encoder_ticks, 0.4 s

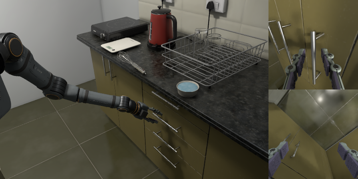R joints 52 0 56 0 -107 0, 641 -216 252, 0 0 -100, 0 100 0, 106. L joints 4 31 62 0 -24 -39, 550 557 47, 66 41 -63, 45 45 77, 38. Torso joints 617. Camera 666 -417 837, -19 83 -53, 98 19 -7
2634,2048,2683,2048,828,2048,106,2089,2406,2758,2049,1776,1599,38,617

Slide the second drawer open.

2633,2048,2685,2048,827,2048,106,2142,2389,2677,2056,1809,1562,38,617
